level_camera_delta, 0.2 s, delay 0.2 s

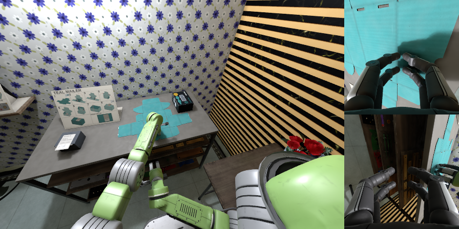R -101 723 266, -20 71 68, -19 -71 68, 27, tips 18 -22 146, 18 22 147, -18 22 147, -18 -22 147. L -125 709 542, -11 92 39, 25 40 -88, 4, tips 18 9 146, 18 -11 146, -18 -11 147, -18 10 146. Base. Camera 1529, 0 70 71, 100 0 0

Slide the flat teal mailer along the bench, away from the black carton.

R500500500t500500500i500500500m500500500r500500500 L489505453492500499507t500507503i500500500m500500500r500503501 B500500500
